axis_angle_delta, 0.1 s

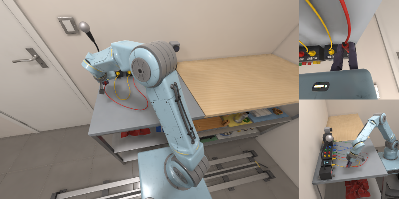R 558 363 72, 45 13 -88, -27 96 0, 14. Camera 17 170 475, 65 -12 -75, -18 -98 0

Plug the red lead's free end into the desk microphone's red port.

position: 4.2 1.7 -0.6; rotation: -0.01 0.00 -1.00 8.9; gripper: 0.0
